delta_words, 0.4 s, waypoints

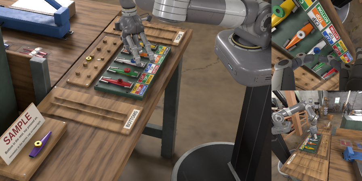R -8 923 1480, 7 99 -14, 45 -15 -88, 10, tips 0 -20 155, 30 121 160, 0 13 155, -30 122 159. Base. Camera 976, 0 60 80, 100 -1 0

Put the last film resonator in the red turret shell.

R left 50 up 10 away 20 tipaway 2 ccw 47 tipleft 2 open 8t500499503i500504497m500506505r500503498 B500500500
